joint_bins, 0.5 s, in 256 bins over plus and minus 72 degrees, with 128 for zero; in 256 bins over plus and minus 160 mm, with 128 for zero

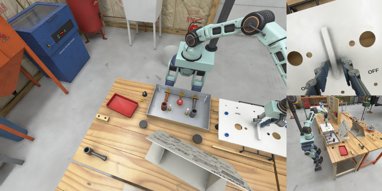R joints -52 48 -11 71 9 62 40, 454 437 945, -1 -1 -100, 1 -100 1, 34. Torso joints 371. Base. Camera 934 -41 1717, -52 -22 -82, -31 95 -6

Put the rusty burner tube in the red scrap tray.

130 117 127 136 127 131 125 55 128 128 128 128
